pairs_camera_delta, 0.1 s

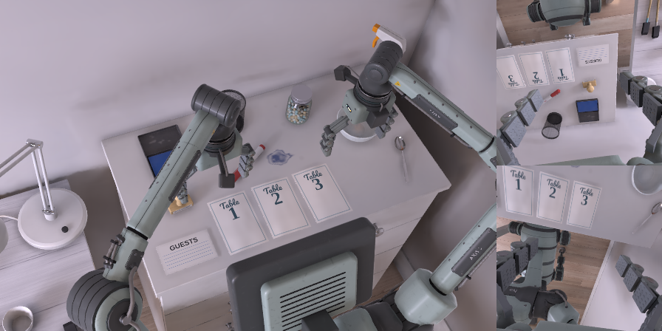R 217 -46 1214, -7 54 84, 92 -30 26, 116. L -66 39 1115, -7 54 84, -88 37 -31, 116. Camera 1258, 7 -54 -84

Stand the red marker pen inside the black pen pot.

R: position x=+0 y=+0 z=+1 rotation rx=-0.1 ry=+0.0 rz=+0.0 | L: position x=+12 y=-20 z=+22 rotation rx=+0.6 ry=-4.6 rz=-7.1 grip=-40
